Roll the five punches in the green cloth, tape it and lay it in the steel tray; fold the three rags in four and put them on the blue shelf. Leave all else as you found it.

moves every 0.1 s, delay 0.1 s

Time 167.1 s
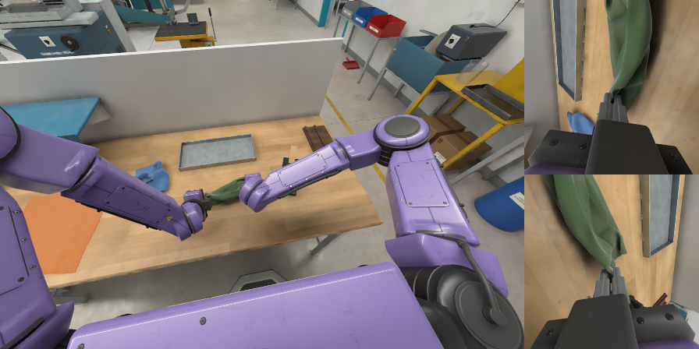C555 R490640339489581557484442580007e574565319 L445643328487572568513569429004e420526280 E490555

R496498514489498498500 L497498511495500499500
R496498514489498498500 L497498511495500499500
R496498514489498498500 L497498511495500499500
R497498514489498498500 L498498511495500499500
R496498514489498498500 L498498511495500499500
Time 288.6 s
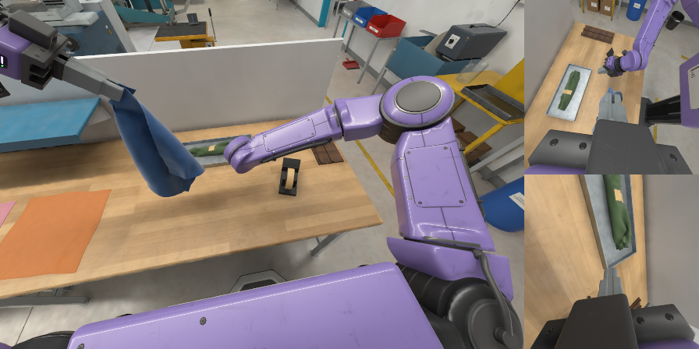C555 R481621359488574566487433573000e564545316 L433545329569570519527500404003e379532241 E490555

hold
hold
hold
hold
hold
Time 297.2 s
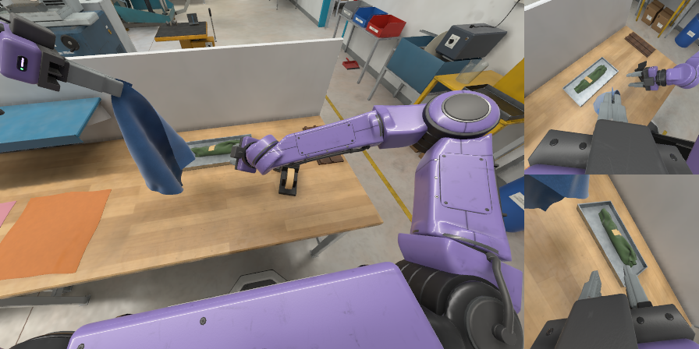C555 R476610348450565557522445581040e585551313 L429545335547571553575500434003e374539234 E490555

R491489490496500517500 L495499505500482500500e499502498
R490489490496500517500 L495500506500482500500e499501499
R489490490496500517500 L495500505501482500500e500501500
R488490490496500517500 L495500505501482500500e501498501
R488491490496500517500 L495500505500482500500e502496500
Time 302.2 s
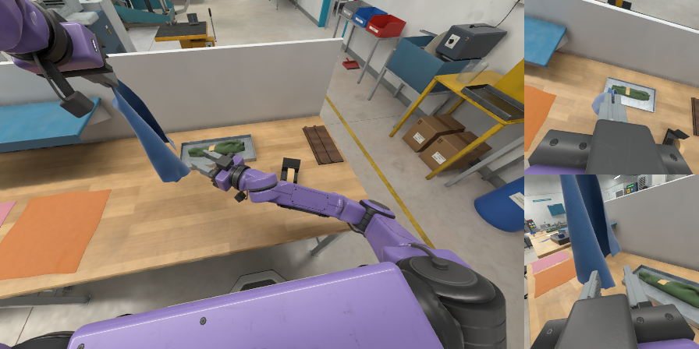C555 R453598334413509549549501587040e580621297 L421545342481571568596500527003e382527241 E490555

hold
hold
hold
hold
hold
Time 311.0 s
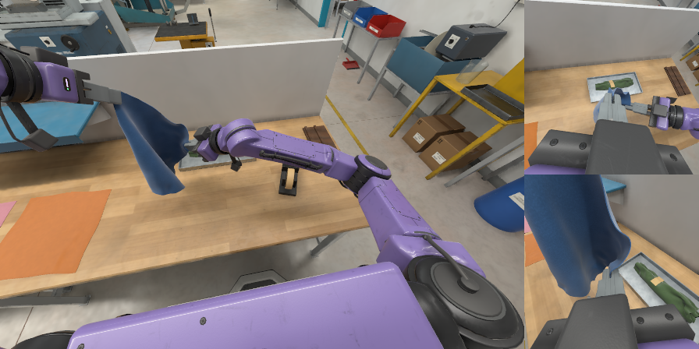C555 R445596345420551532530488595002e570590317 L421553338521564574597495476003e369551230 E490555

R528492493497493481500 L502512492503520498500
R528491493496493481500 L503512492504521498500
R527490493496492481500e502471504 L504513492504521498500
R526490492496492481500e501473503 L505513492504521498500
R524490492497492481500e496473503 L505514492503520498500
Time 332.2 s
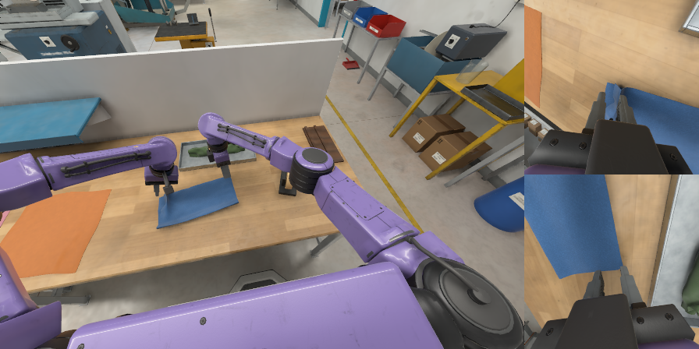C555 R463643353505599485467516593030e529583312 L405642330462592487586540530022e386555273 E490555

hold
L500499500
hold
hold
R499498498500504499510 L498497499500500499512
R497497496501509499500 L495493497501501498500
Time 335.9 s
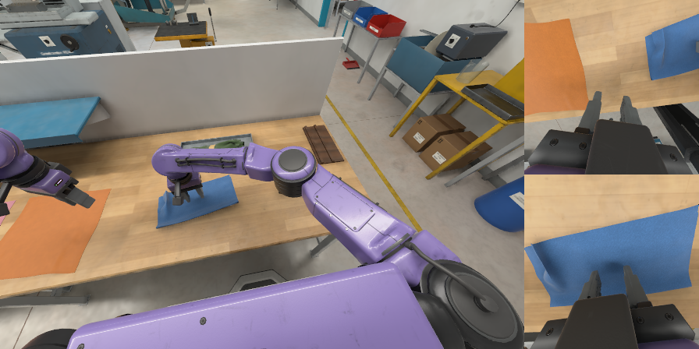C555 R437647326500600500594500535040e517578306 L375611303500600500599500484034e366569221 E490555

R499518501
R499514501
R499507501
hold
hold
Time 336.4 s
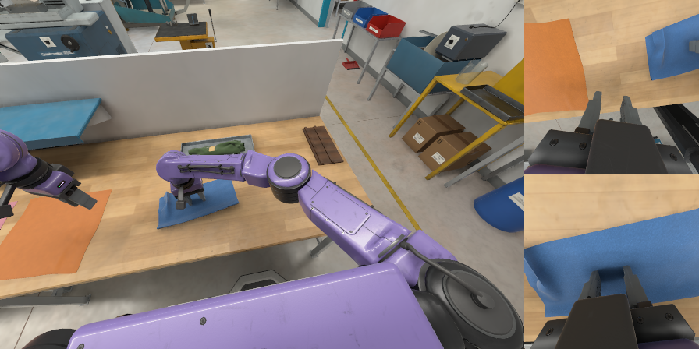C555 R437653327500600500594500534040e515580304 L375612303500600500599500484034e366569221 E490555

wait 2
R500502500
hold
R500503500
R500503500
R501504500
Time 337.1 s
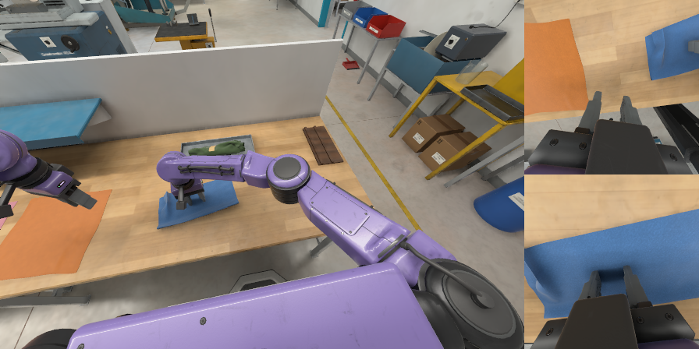C555 R436654327500600500594500535040e515581304 L375612303500600500599500484034e366569221 E490555

R501504500
R501504500
hold
hold
R501504500500500500497
R501503500
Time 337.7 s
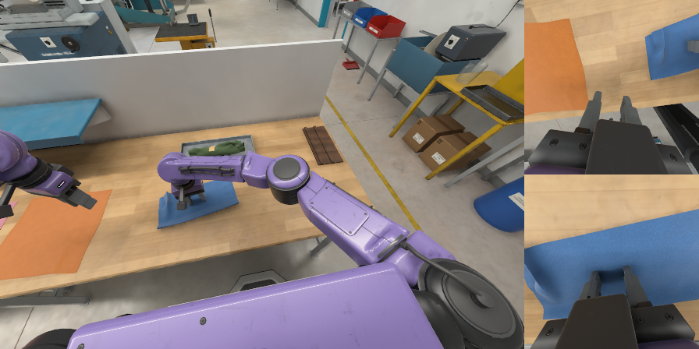C555 R436654327500600500594500535040e515581304 L375612304500600500599500484034e366569221 E490555

R501503500500501500497
hold
R500502500500500500497
hold
R500503500500500500497
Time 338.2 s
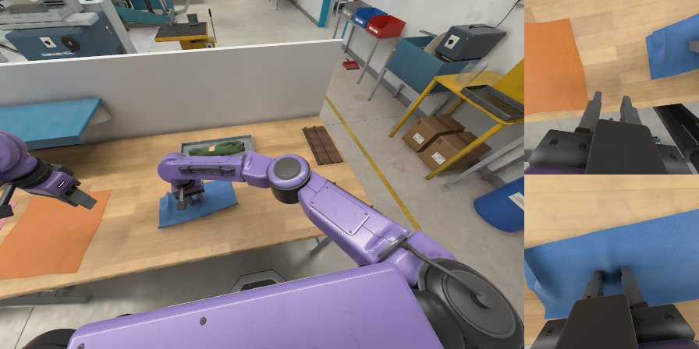C555 R436654327500600500594500534033e515581304 L375612304500600500599500484034e366569221 E490555

hold
R500502500500500500497
hold
R500503500499500499497
hold
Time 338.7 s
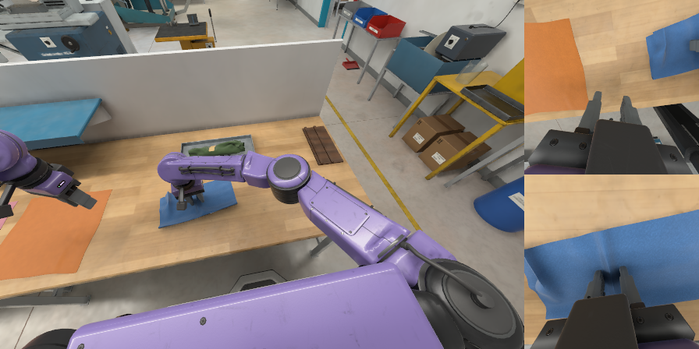C555 R436654327499600500594500534026e515581304 L375612304500600500599500484034e366569221 E490555

R501503500500500500497
R501502500500500500500
R501502500500500500497
R501503500
R501503500500500500497
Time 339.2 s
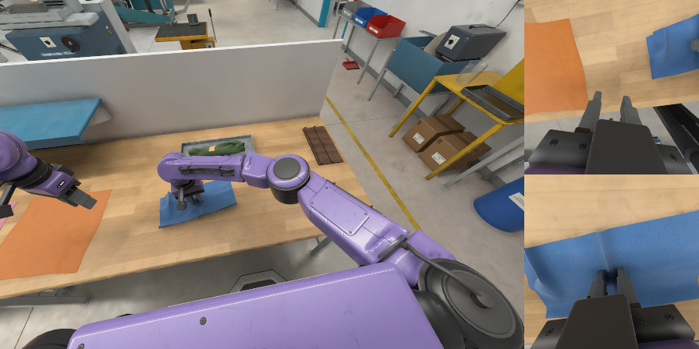C555 R436654327500600500594500534021e515581304 L375612304500600500599500484034e366569221 E490555

hold
R501502500500500500497
hold
R501503500500500500497
hold
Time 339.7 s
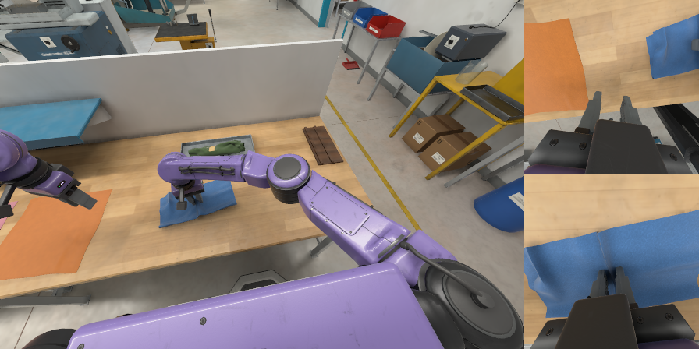C555 R436654327499600500594500534015e516581304 L375612304500600500599500484034e366569221 E490555

R501503500500500499497
hold
R500502500500500499497
hold
R501503500500500500497
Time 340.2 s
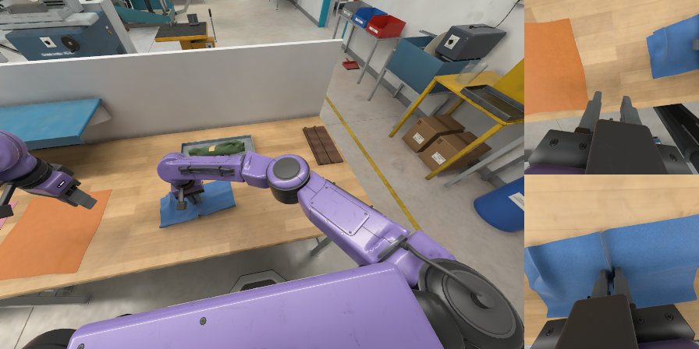C555 R436654327500600500594500534012e515581304 L375612304500600500599500484034e366569221 E490555

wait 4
R501502501
hold
hold
R501503500
R501503500500500500497
R501503500500500500507
hold
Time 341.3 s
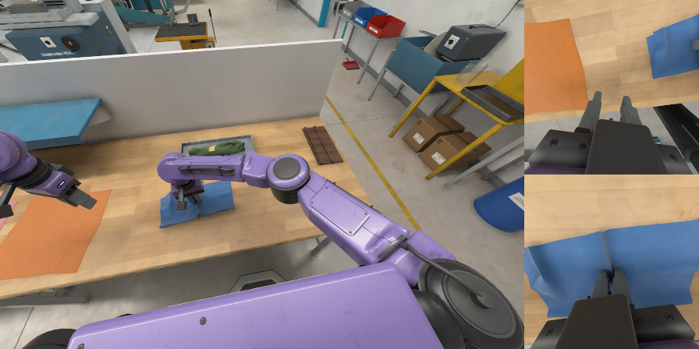C555 R436654327499600500594500534011e515580304 L375612304500600500599500484034e366569221 E490555

hold
hold
R501502500500500499490
hold
R501503500
R500503501500500500500
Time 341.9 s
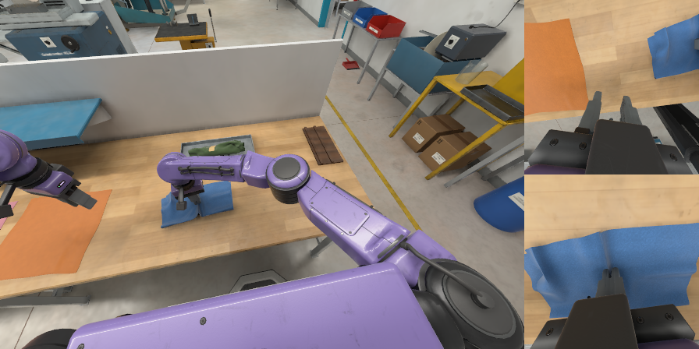C555 R436654327500600500594500534002e515580304 L375612304500600500599500484034e366569221 E490555

hold
hold
R501502500
hold
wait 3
R501496500
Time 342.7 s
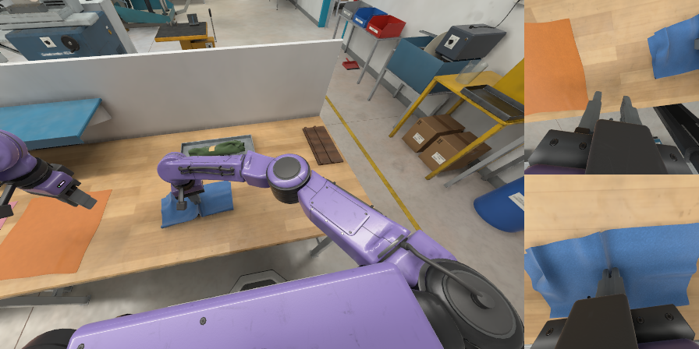C555 R436654327500600500594500534002e515580304 L375612304500600500599500484034e366569221 E490555

R501491501499500501500
R501483501
R502476501499500502500
R502471500499500503500
R502470500499500503500
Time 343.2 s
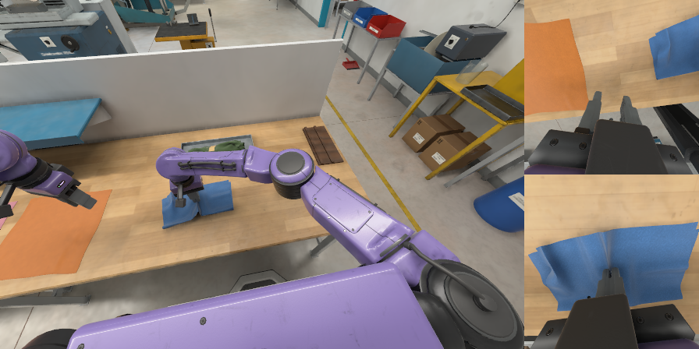C555 R437648327498600499594502534002e518576307 L375612303500600500599500484034e366569221 E490555

R502474500e510488507
R502480501499500502500
R501488500
hold
R500497500
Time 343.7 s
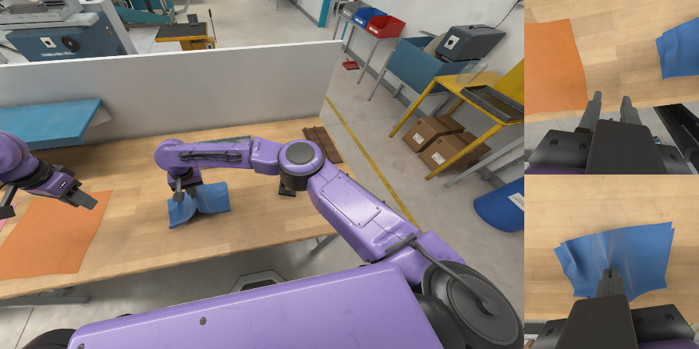C555 R437641327495600498594505534002e521574309 L375613303500600500599500484034e366569221 E490555

hold
hold
hold
R501495500
R501489500499500501500
R502481501499500503500
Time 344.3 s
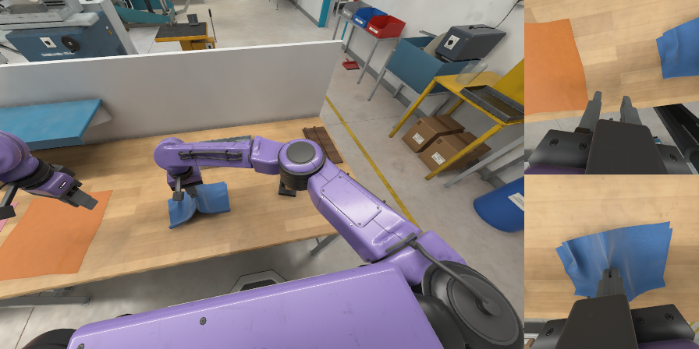C555 R438639327495600498594506534002e521573309 L375613303500600500599500484034e366569221 E490555

R502476501498500504500
R503472501498500504500
R503471501498500504500e513488506
R503470502498499504500e512490506
R503470501498499504500e512489505
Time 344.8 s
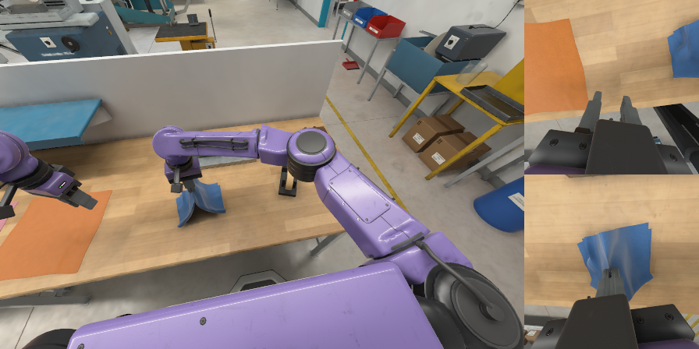C555 R438627328489599496593512534002e526567312 L375612303500600500599500484034e366569221 E490555

R503469502498500504500e512489505
R503470501499500504500
R503474501499500504500
R502480501499500503500
hold
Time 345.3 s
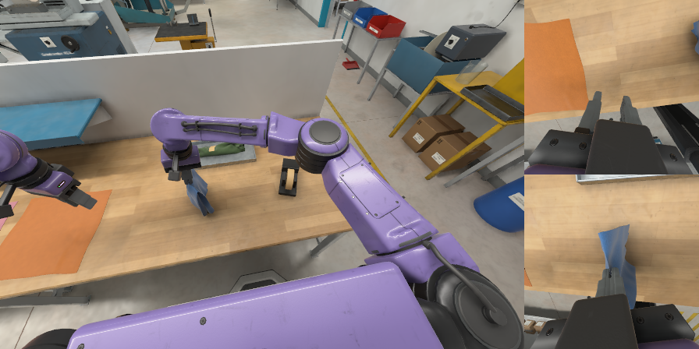C555 R439618328484599494593517534002e530563313 L375612303500600500599500484034e366569221 E490555

hold
hold
hold
R501499500
hold
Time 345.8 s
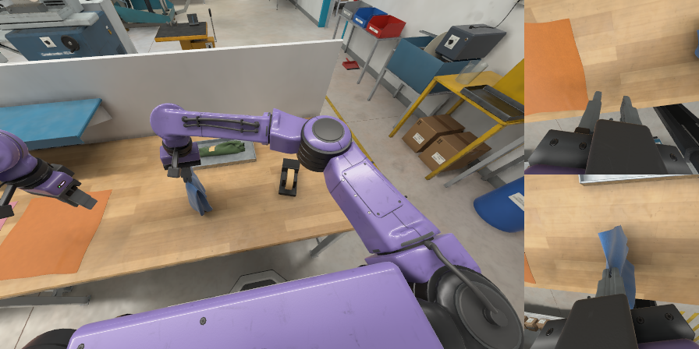C555 R439617328484598494592517534002e530563313 L375612303500600500599500484034e366569221 E490555

hold
hold
hold
hold
hold
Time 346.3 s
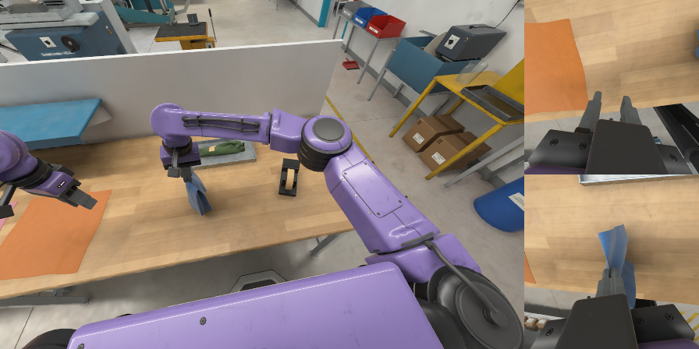C555 R440617328484598494592517534002e531562313 L375612303500600500599500484034e366569221 E490555

hold
hold
hold
hold
hold
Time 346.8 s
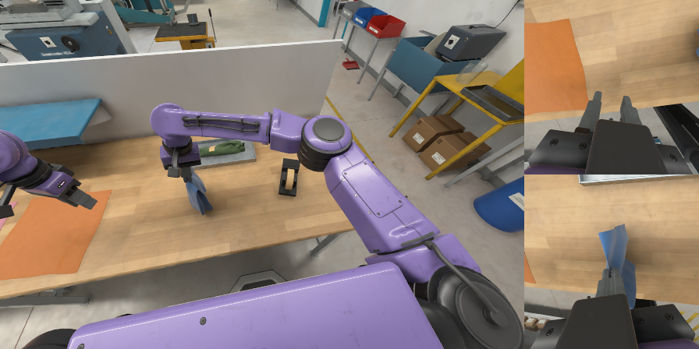C555 R440617328484598494592517534002e531562313 L375612303500600500599500484034e366569221 E490555

hold
R504503501499500503500
R508507503498500506500
R515510505497500509500
R521512507496500511500e542519514
R525514508495500513500
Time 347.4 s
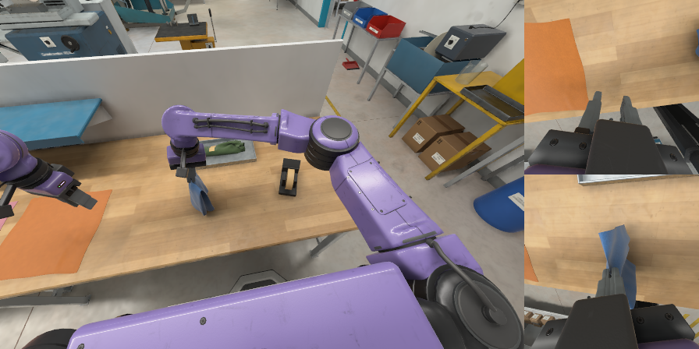C555 R444619330475596491590527533002e538565317 L375612303500600500599500484034e366569221 E490555

R526515509495500513500
R526517509495500511500
R525519509496500509500
R524521508497500507500
R523522508498500507500e533523500
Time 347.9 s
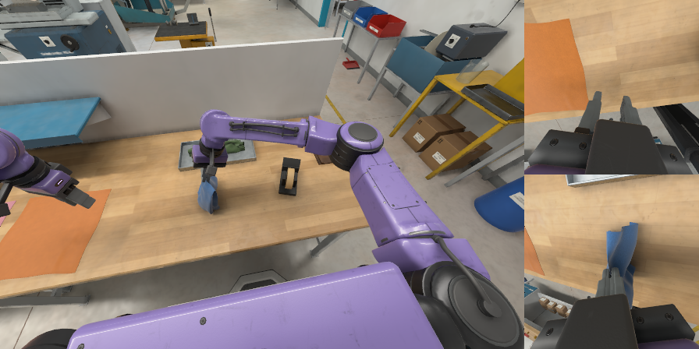C555 R453625333463592486586540531002e555572320 L375611303500600500599500484034e366569221 E490555

R523523508498500506500
R523523508498500506500
R524524508498500506500
R523523508497500506500
R523523508497500506500
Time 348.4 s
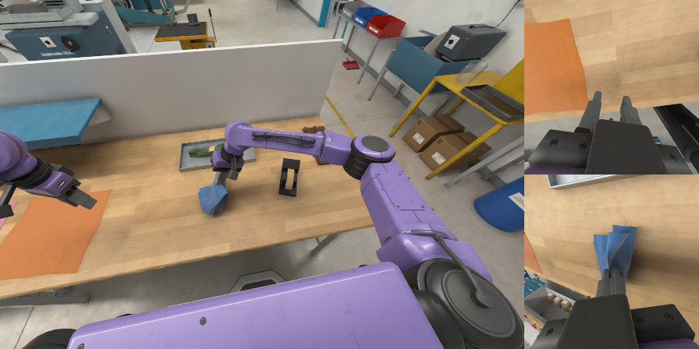C555 R462635336455588484582548530002e566582319 L375612303500600500599500484034e366569221 E490555

R523523508498500506500e525521493
R523524508498500506500e524521492
R523524507498500505500e522521491
R522524507498500505500
R522524507498500504500
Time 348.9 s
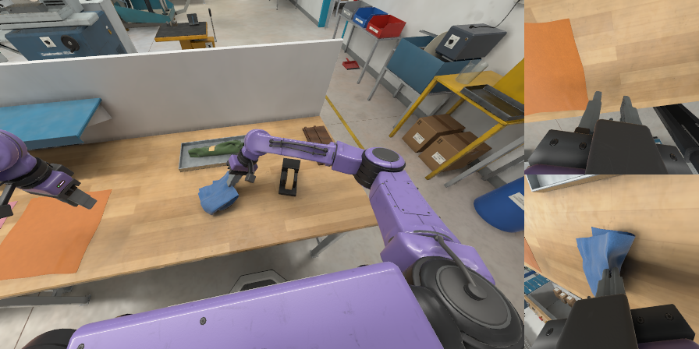C555 R470644339449584481578555529002e575589316 L375612303500600500599500484034e366569221 E490555

R519521507499500503500
R515516505
R510510503
R505505502
hold
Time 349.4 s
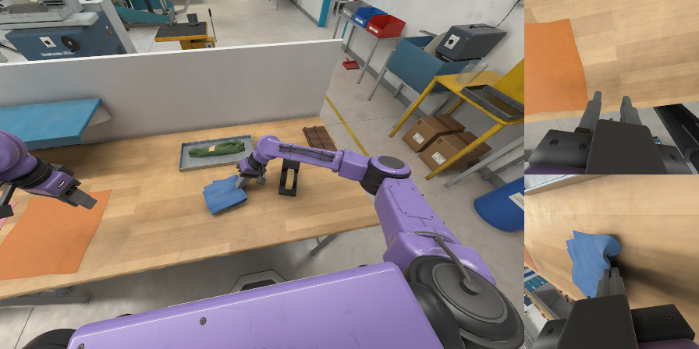C555 R476650341446582480577557528002e579592314 L375612303500600500599500484034e366569221 E490555

hold
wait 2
E512498
E537494
E571488
E604483
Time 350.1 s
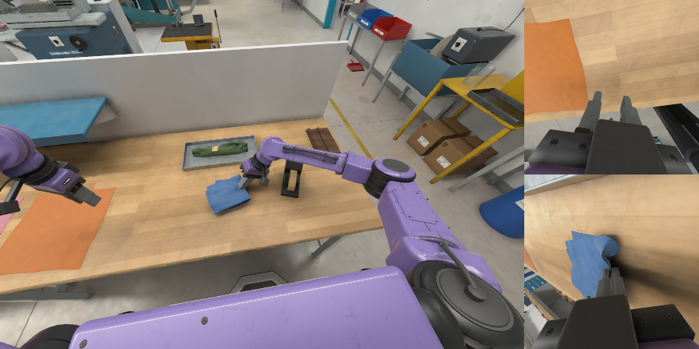C554 R485650343445582484579557522002e586593308 L381612313500600500597500476034e366570231 E495554

E629479
E643477
E644477
E631479
E606483
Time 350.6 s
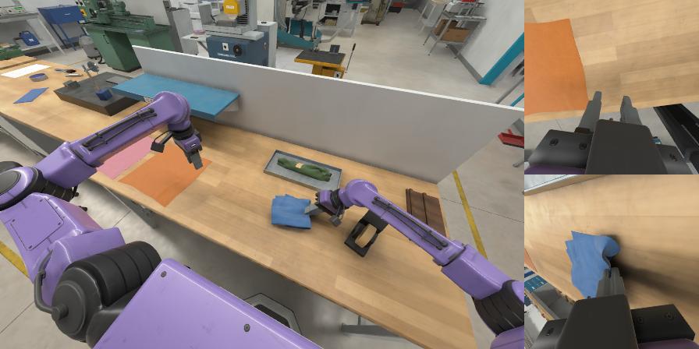C548 R559652326448582523575557467002e614595234 L460614368500600500560500420034e396572315 E534548

E570489
hold
hold
hold
hold
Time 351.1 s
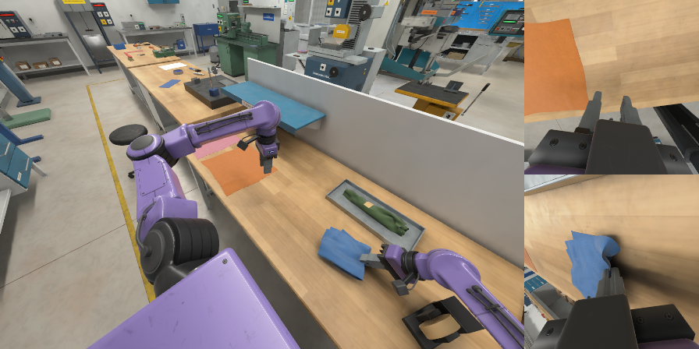C545 R586653302457582538561557445002e610596198 L504615374500600500532500405034e427573342 E552545

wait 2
R499499500
R498492501499500498500
R497483503497500496500
R495470505494500493500e503478513
R494461506492500491500e503470516
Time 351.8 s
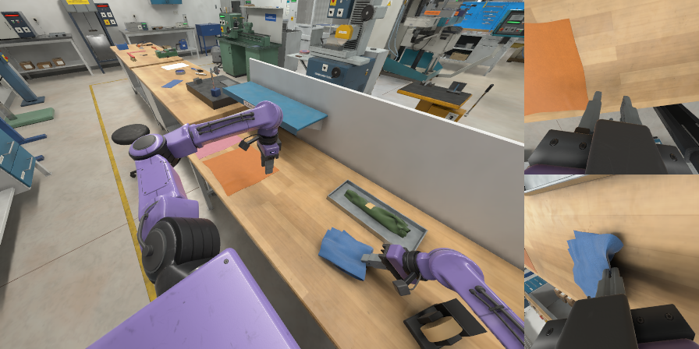C545 R585649303460584536563554444002e611592200 L504615374500600500532500405034e427573342 E552545

R495456505492499489500e502466518
R498455503493497487500e501464517
R500458500495494485500e500465515
R503460499497491483500e499468513
R505461498498489482500e499469509
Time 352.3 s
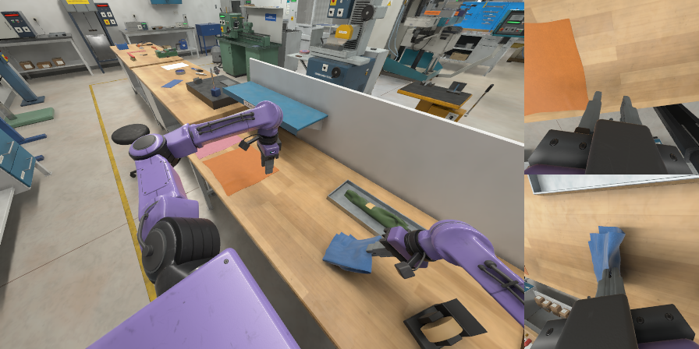C545 R584633304474593527574537443002e611579206 L504615374500600500532500405034e427573342 E552545

R507461497499488481500e498470508
R508461497499487481500e497469507
R508460497499487481500e497471505
R508460497499487481500
R508459497499487481500
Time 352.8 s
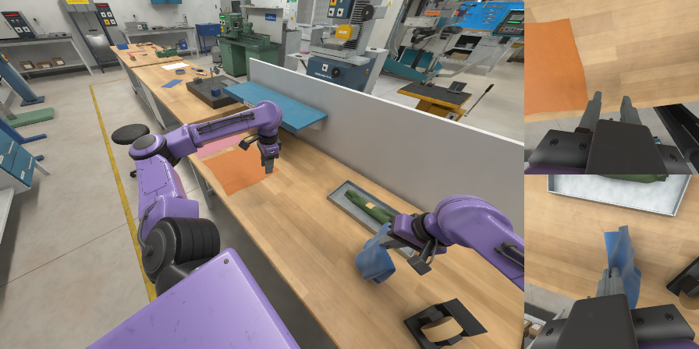C545 R587616303496597523590513459002e610568209 L504616374500600500532500405034e427573342 E552545

R509460496499487481500
R510460495499487481500e495473500
R512462493499487481500e496477497
R514464491499487481500e497479494
R515467489499487481500e498481491
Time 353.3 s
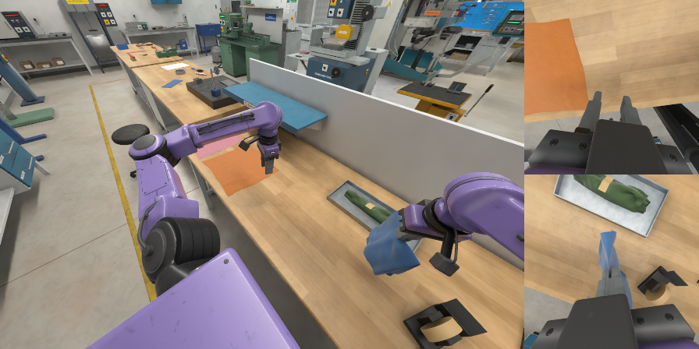C545 R591603301515596524596492473002e609558208 L504616373500600500532500405034e428573342 E552545

R516470488499487481500e499484489
R518473486499488481500
R519475484499488481500
R520477483499488481500
R522478481499487481500
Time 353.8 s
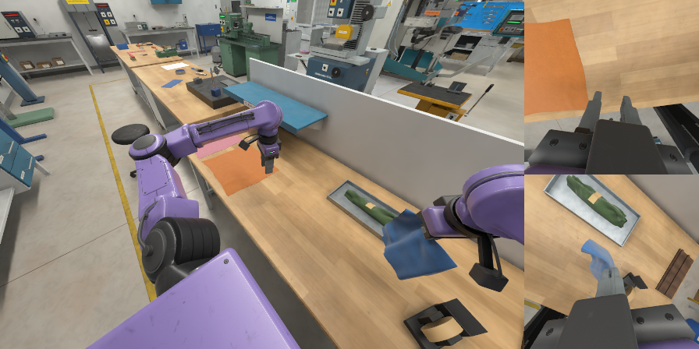C545 R598592295535590527594467490002e609552203 L504615374500600500532500405034e428573342 E552545

R522478481500487481500e505498476
R523478480499487481500e506501474
R522479480499488480500e506503474
R522479480499488480500
R522479480499488481500
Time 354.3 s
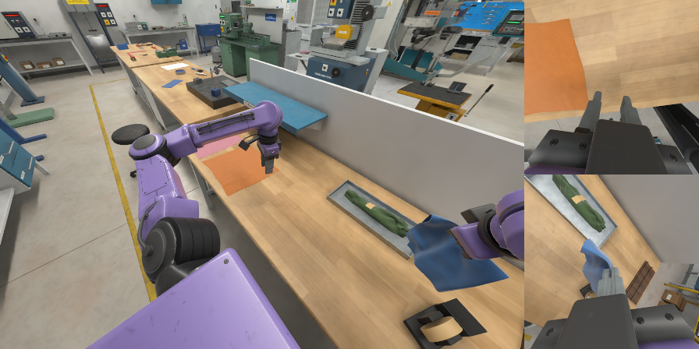C545 R606583288551579534582444506002e611552193 L504615374500600500532500405034e427573342 E552545

R522478481499487481500
R522478481499487481500
R521478481499487481500
R521478480500488481500e502513467
R521478480500488481500e501515466
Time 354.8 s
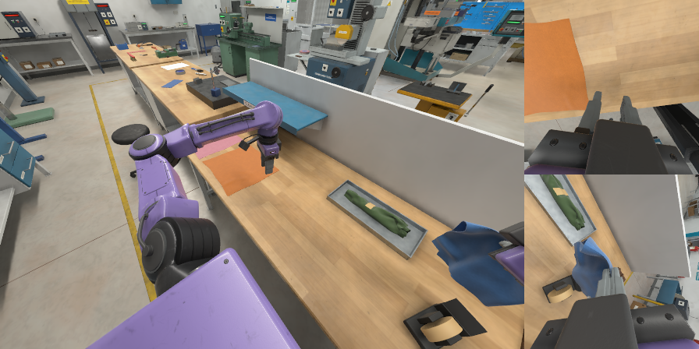C545 R615575281563564544563425519002e612555180 L504615374500600500532500405034e427573342 E552545

R521478481499488481500
R520477481499488481500
R517481484499489483500
R513485487500491487500
R508491492
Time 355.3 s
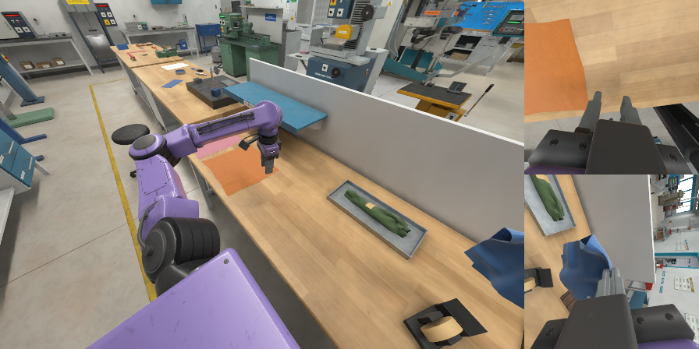C545 R622567274569549553541413528002e612559168 L504615374500600500532500405034e427573342 E552545

R504495496
R501498499500499498500
hold
hold
hold
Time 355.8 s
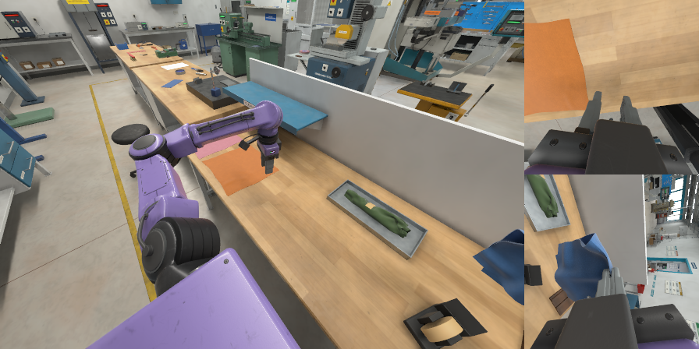C545 R623566273569547555537412529002e611560165 L504615374500600500532500405034e427573342 E552545

hold
hold
hold
hold
hold
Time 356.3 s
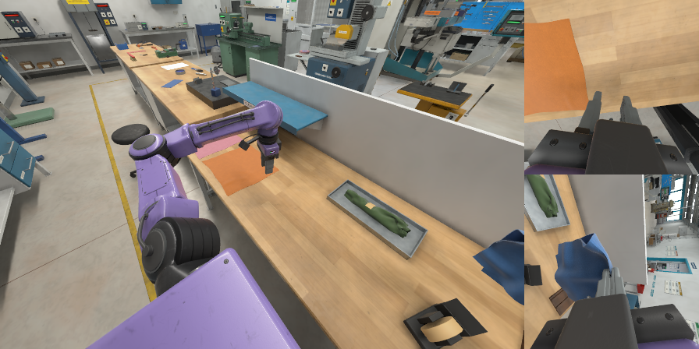C545 R623566273569547555537412529002e611560165 L504615374500600500532500405034e427573342 E552545

hold
hold
hold
hold
hold
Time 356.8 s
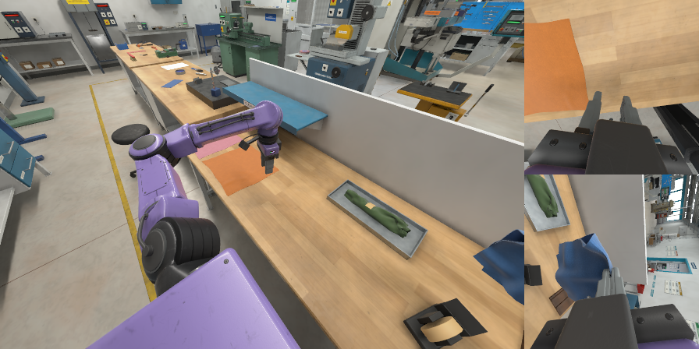C545 R623566273569547555537412529002e611560165 L504615374500600500532500405034e427573342 E552545

hold
B500500502
B500500507
B500500514
B500500521
L499500500 B500500528
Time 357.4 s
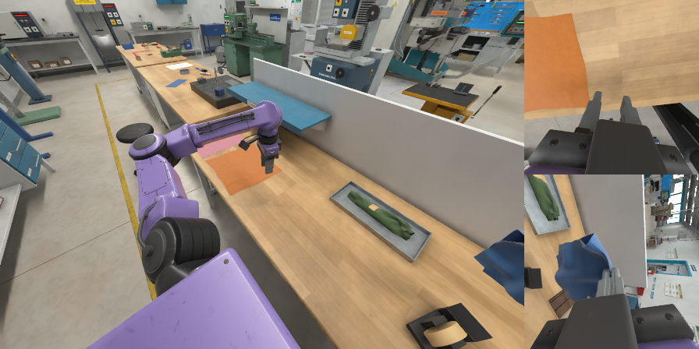C545 R623566273569547555537412529002e611560166 L504615374500600500532500405034e427573342 E552545

L498500500 B500500535
R500500501 B500500542
B500500548
B500500554
R499500501 B500500559
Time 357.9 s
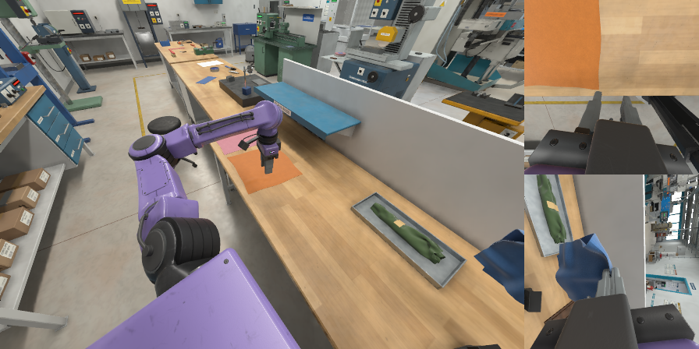C545 R623566273569547555537412529002e611560166 L504615373500600500532500405034e427573342 E552545

B500500564
L499500500 B500500568
R499499500 B500500572
B500500576
B500500580
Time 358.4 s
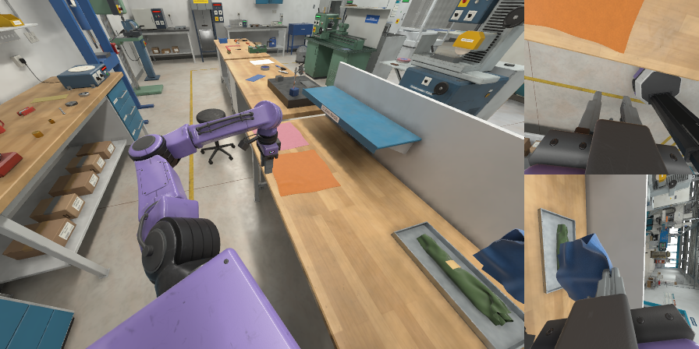C545 R623566273569547555537412529002e611560166 L504615374500600500532500405034e427573342 E552545

L499500500 B500500582
B500500584
B500500586
B500500587
B500500587
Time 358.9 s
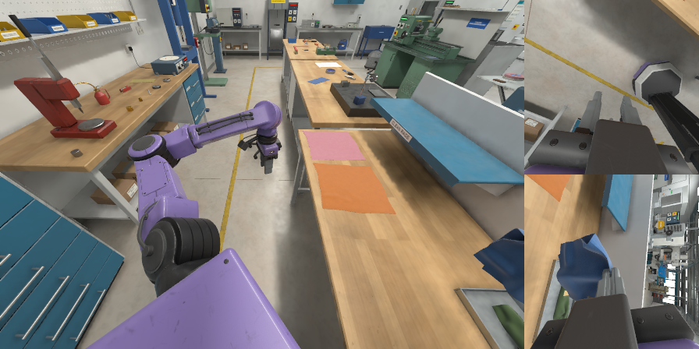C545 R623566273569547555537412529002e610560162 L504615374500600500532500405034e431573344 E552545

B500500587
R500500500 B500500586
B500500584
B500500582
B500500580
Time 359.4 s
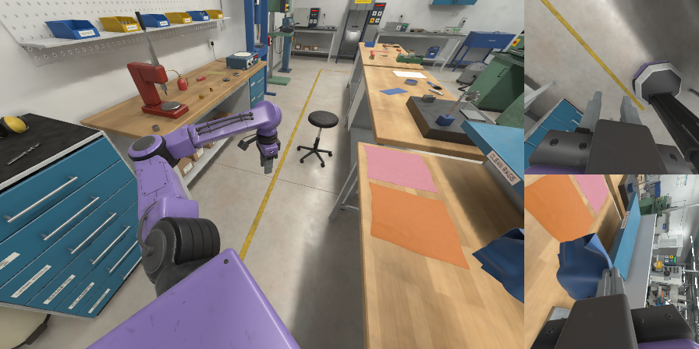C545 R623566273569547555537412529002e611560166 L504615374500600500532500405034e427573342 E552545

B500500577
B500500572
B500500568
B500500564
L501499500 B500500559
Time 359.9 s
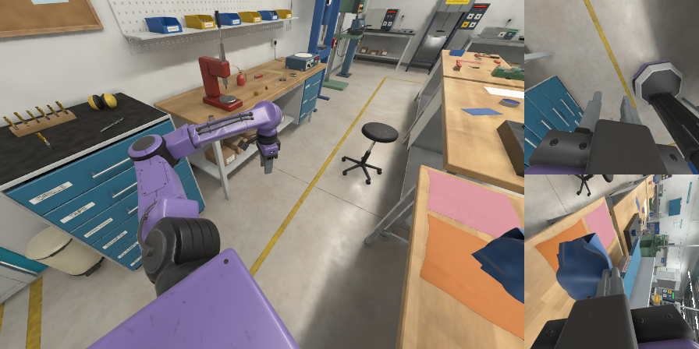C545 R623566273569547555537412529002e611560166 L504615374500600500532500405034e427573342 E552545

B500500553
R500500499 B500500547
B500500541
R500500498 L501500499 B500500534
B500500527
